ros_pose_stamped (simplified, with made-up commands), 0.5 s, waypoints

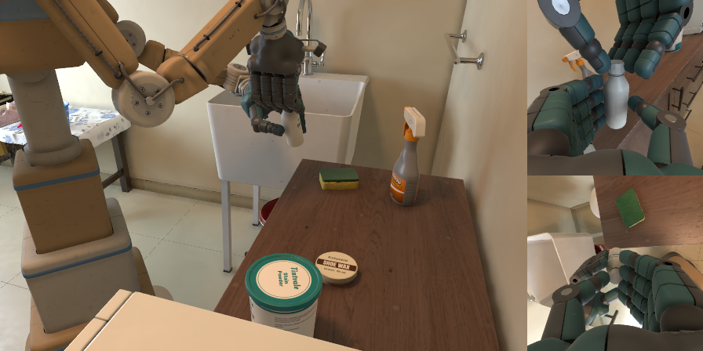R 556 -186 226, 31 21 -93, -75 -55 -37, 15, tips 0 -23 179, 43 17 183, 14 18 183, -14 18 183, -43 17 183. L 582 -154 151, 16 -96 -25, -94 -7 -33, 43, tips 0 37 180, 43 -31 184, 14 -31 184, -14 -31 184, -43 -31 184. Camera 82 -1032 523, 38 80 -47, 90 -44 -1
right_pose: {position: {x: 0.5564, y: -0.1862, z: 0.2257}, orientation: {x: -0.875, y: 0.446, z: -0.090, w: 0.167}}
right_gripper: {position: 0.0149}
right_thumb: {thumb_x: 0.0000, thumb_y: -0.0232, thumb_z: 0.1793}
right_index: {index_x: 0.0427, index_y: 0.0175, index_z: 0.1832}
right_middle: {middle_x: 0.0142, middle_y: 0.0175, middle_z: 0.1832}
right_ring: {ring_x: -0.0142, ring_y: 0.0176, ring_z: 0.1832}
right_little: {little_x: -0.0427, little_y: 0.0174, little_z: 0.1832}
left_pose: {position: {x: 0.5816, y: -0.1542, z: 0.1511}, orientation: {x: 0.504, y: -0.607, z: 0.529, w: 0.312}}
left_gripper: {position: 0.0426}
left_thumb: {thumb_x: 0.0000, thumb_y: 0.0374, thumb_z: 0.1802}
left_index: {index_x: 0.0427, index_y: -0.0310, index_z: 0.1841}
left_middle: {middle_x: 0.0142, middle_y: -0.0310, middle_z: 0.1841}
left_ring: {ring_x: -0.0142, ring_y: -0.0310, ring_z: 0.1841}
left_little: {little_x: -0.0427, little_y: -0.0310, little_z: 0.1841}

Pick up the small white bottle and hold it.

right_pose: {position: {x: 0.5564, y: -0.1855, z: 0.2265}, orientation: {x: -0.876, y: 0.444, z: -0.089, w: 0.167}}
right_gripper: {position: 0.0008}
right_thumb: {thumb_x: 0.0000, thumb_y: 0.0049, thumb_z: 0.1665}
right_index: {index_x: 0.0427, index_y: 0.0044, index_z: 0.1785}
right_middle: {middle_x: 0.0142, middle_y: 0.0037, middle_z: 0.1773}
right_ring: {ring_x: -0.0142, ring_y: 0.0037, ring_z: 0.1774}
right_little: {little_x: -0.0427, little_y: 0.0047, little_z: 0.1784}
left_pose: {position: {x: 0.5826, y: -0.1616, z: 0.1493}, orientation: {x: 0.504, y: -0.608, z: 0.529, w: 0.312}}
left_gripper: {position: 0.0315}
left_thumb: {thumb_x: 0.0000, thumb_y: 0.0295, thumb_z: 0.1802}
left_index: {index_x: 0.0427, index_y: -0.0240, index_z: 0.1833}
left_middle: {middle_x: 0.0142, middle_y: -0.0365, middle_z: 0.1833}
left_ring: {ring_x: -0.0142, ring_y: -0.0240, ring_z: 0.1833}
left_little: {little_x: -0.0427, little_y: -0.0240, little_z: 0.1833}
